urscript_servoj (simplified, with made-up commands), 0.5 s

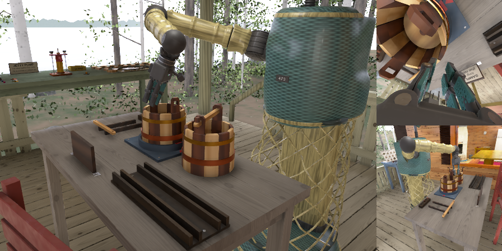R joints 113 48 67 119 -99 -92 -49, 689 -251 998, 21 -34 -92, 89 46 3, 24. Torso joints 624. Base. Camera 1326 687 1271, -63 -71 -32, -75 66 1
servoj([1.9666, 0.8436, 1.1711, 2.0695, -1.7194, -1.6103, -0.8583])
rq_move(201)
set_torso([0.624])
set_base([0.000, 0.000, 0.0000])

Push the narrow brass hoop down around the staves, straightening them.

servoj([1.9287, 0.8389, 1.1523, 2.0798, -1.7709, -1.5800, -0.8627])
set_base([0.000, 0.000, -0.0005])
